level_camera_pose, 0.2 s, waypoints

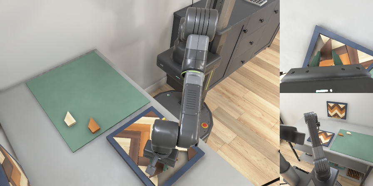R 72 777 338, 0 100 0, -93 0 37, 38. Base. Camera 855, 0 74 67, 100 0 0
R518694335500600500407500537038 B500500500

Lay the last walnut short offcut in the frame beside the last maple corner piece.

R523696330500600500402500517029
